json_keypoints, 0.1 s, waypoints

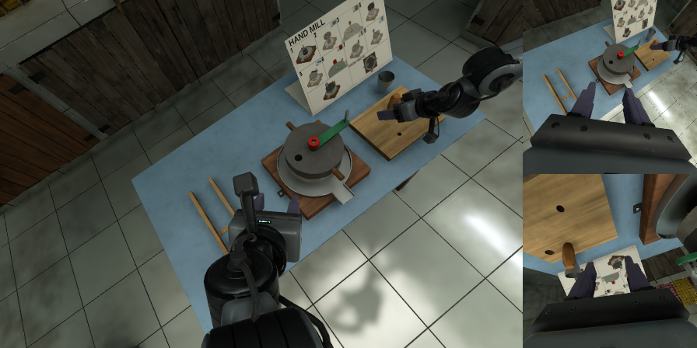R 484 -494 162, 57 -29 -77, 61 78 15, 52. L 637 -27 442, 19 -65 -73, -96 -27 0, 50. Base. Camera 539 77 867, 31 -31 -90, -90 -39 -18
{"right": {"points": [415.7, -458.5, 254.0, 461.8, -521.7, 156.2, 505.6, -465.7, 167.0]}, "left": {"points": [613.9, 51.5, 530.0, 603.2, -36.4, 441.8, 670.1, -17.3, 442.2]}, "base": [0.0, 0.0, 0.000]}

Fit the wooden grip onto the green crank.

{"right": {"points": [380.5, -491.1, 206.0, 430.6, -577.8, 130.7, 476.9, -522.8, 132.6]}, "left": {"points": [614.1, 51.9, 529.7, 603.5, -36.0, 441.5, 670.5, -17.3, 442.2]}, "base": [0.1, 0.4, 0.000]}
